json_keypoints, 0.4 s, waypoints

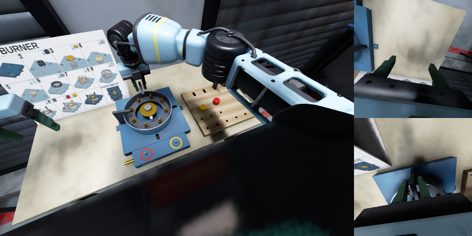R 627 -25 67, 1 0 -100, 0 -100 0, 26. L 479 303 137, 0 0 -100, 1 100 0, 87. Base. Head -22 58. Camera 184 -26 454, 49 -20 -85, -37 -93 0
{"right": {"points": [626.2, -24.4, 187.4, 626.9, -1.7, 67.4, 626.9, -47.4, 67.4]}, "left": {"points": [479.1, 303.3, 256.5, 479.1, 356.4, 136.4, 478.3, 249.5, 136.7]}, "base": [0.0, 0.0, 0.000], "head": [-0.384, 1.011]}

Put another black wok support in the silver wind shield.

{"right": {"points": [623.0, -37.5, 257.2, 623.6, -14.9, 137.2, 623.6, -60.6, 137.3]}, "left": {"points": [479.1, 303.2, 256.4, 479.1, 356.8, 136.2, 478.4, 249.0, 136.5]}, "base": [-0.1, -0.1, 0.000], "head": [-0.382, 1.011]}
